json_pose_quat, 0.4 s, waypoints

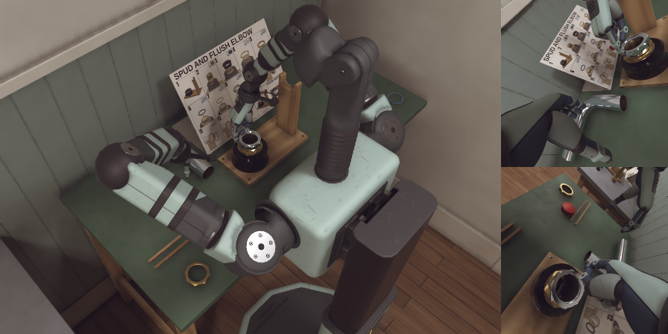R 467 -178 930, -13 -30 -94, 28 90 -33, 0, tips 27 66 80, 24 93 102, 5 33 54, -8 32 49. L 492 55 948, 0 0 -100, -82 58 0, 76, tips 13 5 105, 18 -84 105, 3 -84 105, -10 -84 102. Base. Camera -240 533 2013, 43 -44 -79, -72 -70 0
{"right": {"position": [0.467, -0.178, 0.930], "rotation": [0.043, -0.153, -0.974, 0.163], "gripper": 0.000, "thumb": [0.027, 0.066, 0.080], "index": [0.024, 0.093, 0.102], "middle": [0.005, 0.033, 0.054], "ring": [-0.008, 0.032, 0.049]}, "left": {"position": [0.492, 0.055, 0.948], "rotation": [0.001, -0.459, 0.889, -0.002], "gripper": 0.076, "thumb": [0.013, 0.005, 0.105], "index": [0.018, -0.084, 0.105], "middle": [0.003, -0.084, 0.105], "ring": [-0.010, -0.084, 0.102]}, "base": [0.000, 0.000, 0.000]}

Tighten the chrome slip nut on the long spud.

{"right": {"position": [0.459, -0.177, 0.920], "rotation": [0.006, 0.041, -0.999, 0.000], "thumb": [0.028, 0.067, 0.079], "middle": [0.005, 0.033, 0.053], "ring": [-0.008, 0.031, 0.050]}, "left": {"position": [0.493, 0.053, 0.947], "rotation": [0.001, -0.459, 0.889, -0.001], "ring": [-0.010, -0.083, 0.102]}}
